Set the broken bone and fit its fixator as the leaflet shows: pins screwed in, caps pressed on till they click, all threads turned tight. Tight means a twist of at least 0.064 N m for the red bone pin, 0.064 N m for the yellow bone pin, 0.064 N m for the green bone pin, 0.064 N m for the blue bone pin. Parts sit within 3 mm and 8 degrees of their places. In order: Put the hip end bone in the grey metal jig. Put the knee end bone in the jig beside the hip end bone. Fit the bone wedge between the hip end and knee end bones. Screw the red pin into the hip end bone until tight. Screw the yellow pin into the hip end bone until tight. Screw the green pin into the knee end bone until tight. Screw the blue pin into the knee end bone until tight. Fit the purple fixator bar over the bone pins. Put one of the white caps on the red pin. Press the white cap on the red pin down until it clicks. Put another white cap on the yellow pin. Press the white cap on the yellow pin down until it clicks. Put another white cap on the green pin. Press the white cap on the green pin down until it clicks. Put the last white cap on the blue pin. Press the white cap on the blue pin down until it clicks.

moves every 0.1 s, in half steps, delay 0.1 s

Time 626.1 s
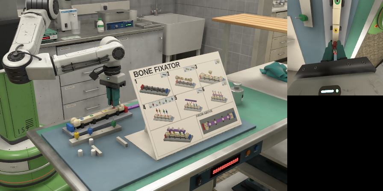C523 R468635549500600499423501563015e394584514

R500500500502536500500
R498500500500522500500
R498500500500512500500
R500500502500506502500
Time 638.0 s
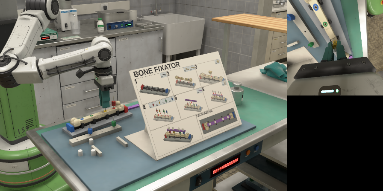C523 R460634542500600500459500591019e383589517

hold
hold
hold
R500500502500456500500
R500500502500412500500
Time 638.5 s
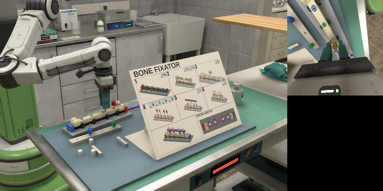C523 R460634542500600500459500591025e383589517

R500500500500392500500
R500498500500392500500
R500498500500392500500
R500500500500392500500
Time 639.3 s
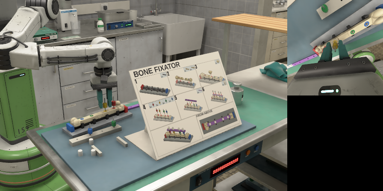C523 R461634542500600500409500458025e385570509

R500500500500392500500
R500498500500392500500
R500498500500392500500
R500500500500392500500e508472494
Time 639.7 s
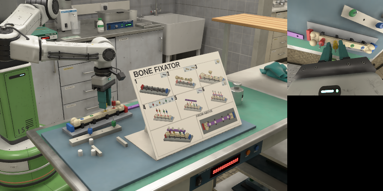C523 R461634542500600500466500406025e387562507

R498500500500392500500
R500498500500392500500
R500498500500392500500
R500500500500392500500e510476498
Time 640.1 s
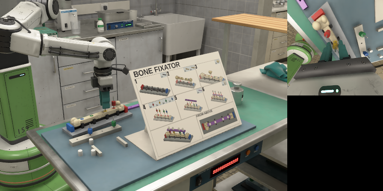C523 R461634542500600500544500410025e389555506

R500500500500392500500
R500500502500392500500
R500498500500392500500
R500500500500398502475
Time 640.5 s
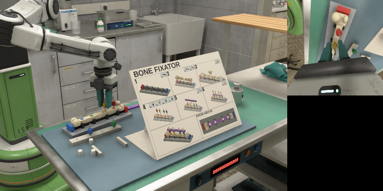C523 R461634542500600500595500468025e391550505

R500500500500426500500
R500500500500460500500
R498498500500484500500
hold
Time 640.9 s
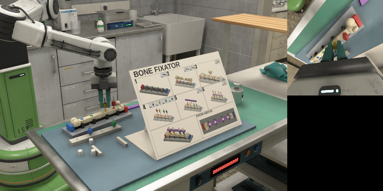C523 R460634542500600501599500514015e393546505

hold
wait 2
R500500500500544500500e492516500
R500500500500588500500
R500500500500606500500
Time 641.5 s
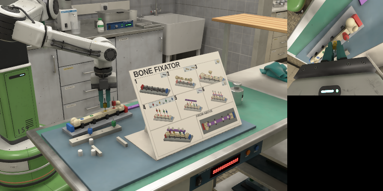C523 R460634542500600501600500503015e392547505

R500500500500606500500
R500500500500606498500e486526502
R500500500500606498500
R500500500500606500500
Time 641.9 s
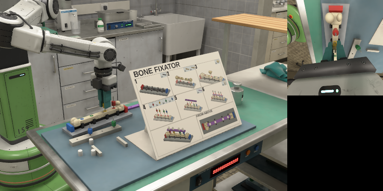C523 R460635542500600500573500432015e390552505

R500500500500608500500e490532504
R500500502500608500500
R500500502500606498500
R500500502500606498500
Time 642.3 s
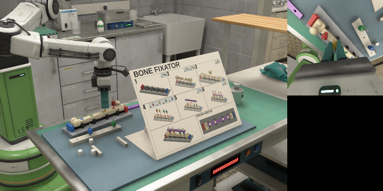C523 R460635542500600500503500400015e388558506

R500500502502606500500e488538508
R500500502502608500500
R500500502502608500500
R500500502500606498500
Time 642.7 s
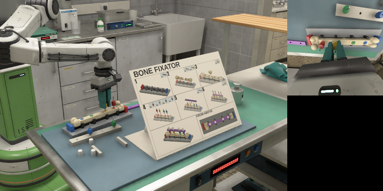C523 R461635542500600500431500427015e386565508

R500500502500606498500
R500500502502606500500e490544514
R500500502502606500500
R500500502500606498500
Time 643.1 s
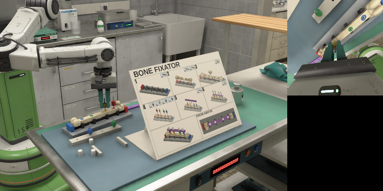C523 R460635542500600500401500487015e384573510

R502500502500608498500
R502500502502608500500
R502500502502600500510e494550522
R500500502500572498500
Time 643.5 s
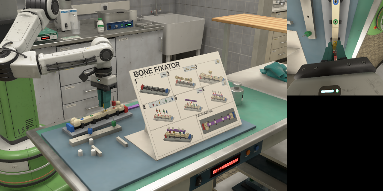C523 R460635542500600500427500569015e383582514

R500502502500540498500
hold
R502500502500504500500
hold
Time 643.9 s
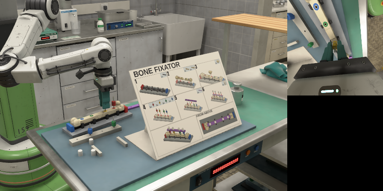C523 R460635542500600500456500590018e382588516

hold
hold
hold
R500500500500454500500
R500500500500410500500
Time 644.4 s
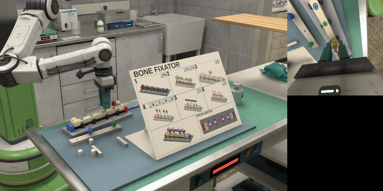C523 R461635542500600500453500588025e383588516

R500498500500394500500
R500498500500392502500
R498500500500392502500
R500500500500392500500
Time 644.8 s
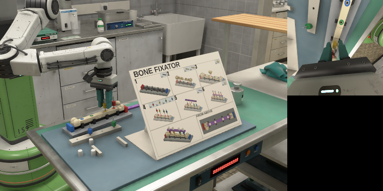C523 R461635542500600500405500530025e384578512

R500500500500392500500e504466488
R500498502500392500500
R500498502500392500500
R500498500500392500500
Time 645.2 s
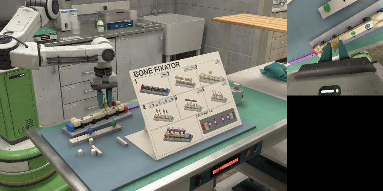C523 R461635542500600500412500453025e385570509

R500500500500392502500
R500500500500392500500
R500500500500390500500e506472494
R498498500500390500500
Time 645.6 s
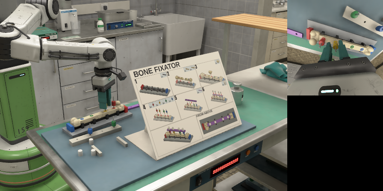C523 R461635542500600500472500404025e387561507

R500498500500392502500
R500498500500392502500
R500500500500392500500
R500500500500392500500e506480498
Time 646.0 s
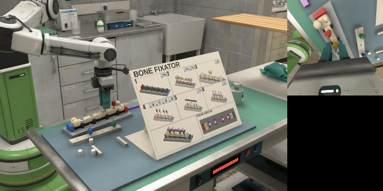C523 R461635542500600500550500413025e390554505

R500500502500392500500
R500500500500392500500
R500498500500392502500
R500498500500398502475
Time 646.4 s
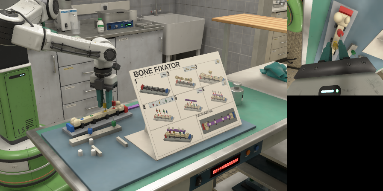C523 R460635542500600500597500475025e391549505

R500498500500426500500
R498500500500460500500
R500500500500484500500
hold
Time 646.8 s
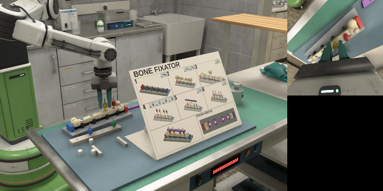C523 R460635542500600500598500520019e393545505

hold
hold
hold
R500500500500546500500
R500500500500590500500e488526500
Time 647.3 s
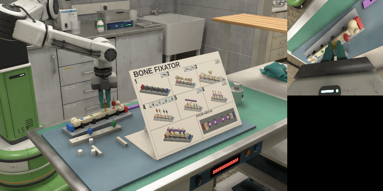C523 R460635542500600500598500518015e393545505

R500500500500608498500
R500500500500610498500
R500500500500610500500
R500500500502610500500
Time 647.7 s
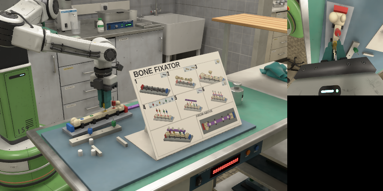C523 R461635542500600500582500443015e391550505

R500500500500610498500
R498500500500610498500e486536506
R498500502500610500500
R500500502500610500500
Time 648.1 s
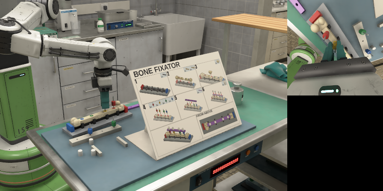C523 R460635542500600500515500401015e389556506

R500500502500610500500
R500500500500610498500
R500500500502610498500
R500500502502610500500e488542510
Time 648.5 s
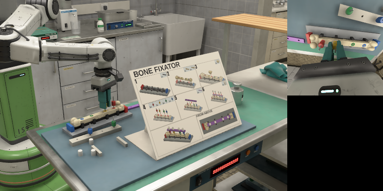C523 R461635542500600500447500415015e387563507

R500500502500610500500
R500500502500610500500
R500500502500610500500
R500502502500610498500
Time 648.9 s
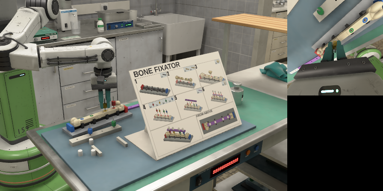C523 R460635542500600500402500480015e385571509

R500502502500610498500e490550520
R500502502500608500500
R502500502502608500500
R502502502500604500510
